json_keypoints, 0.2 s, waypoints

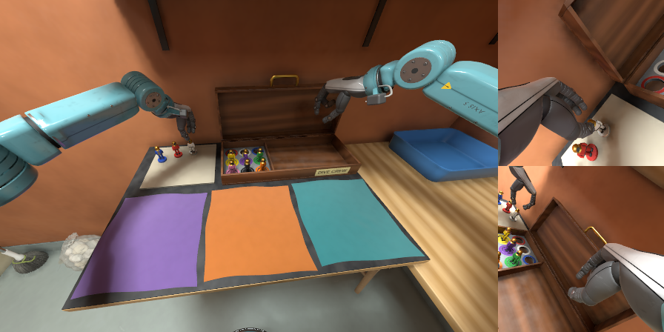R 644 -246 199, 26 15 -95, 83 48 30, 11, tips 15 28 124, 16 65 125, 7 44 74. L 716 186 103, 8 -1 -100, -98 18 -8, 27, tips 15 -26 124, 21 -68 125, 4 -68 125. Base. Head -3 43. Camera 185 -4 426, 73 -4 -68, -5 -100 0
{"right": {"points": [612.8, -263.8, 313.5, 631.0, -253.4, 194.4, 656.4, -238.7, 203.5], "thumb": [14.9, 28.4, 124.1], "index": [15.5, 64.5, 125.0], "middle": [6.6, 43.6, 73.9]}, "left": {"points": [705.7, 187.7, 222.1, 692.6, 190.1, 100.5, 738.7, 181.8, 104.5], "thumb": [15.2, -25.7, 124.2], "index": [20.8, -67.7, 125.0], "middle": [4.4, -67.7, 124.9]}, "base": [0.0, 0.0, 0.000], "head": [-0.051, 0.750]}

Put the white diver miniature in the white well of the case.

{"right": {"points": [611.7, -263.5, 314.2, 630.5, -253.0, 195.1, 656.5, -238.0, 204.7], "thumb": [14.9, 28.5, 124.1], "index": [15.2, 64.1, 125.0], "middle": [6.6, 43.7, 73.2]}, "left": {"points": [706.8, 191.0, 199.8, 696.8, 193.9, 78.0, 742.9, 185.6, 83.1], "thumb": [15.5, -25.4, 124.2], "index": [20.7, -66.5, 125.0], "middle": [4.4, -67.6, 124.9]}, "head": [-0.051, 0.747]}
